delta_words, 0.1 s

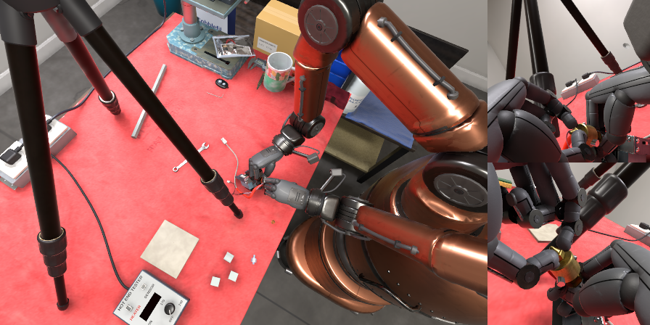R 80 652 225, -12 79 -60, -95 -28 -17, 0, tips 12 46 100, 18 34 102, 4 28 97, -8 37 47. L 98 604 218, -49 74 47, 83 56 0, 2, tips 17 -26 91, 16 -44 92, 6 -38 52, -9 -36 47. Camera 1466, 6 91 41, 100 -6 0

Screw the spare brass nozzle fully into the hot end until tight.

R right 1 up 1 away 2 tipaway 0t505519487i492484489m499496497r500499500 L left 3 up 1 near 1 tipnear 9 cw 11 tipleft 8 close 2t499487493i501509494m500500500r500500500
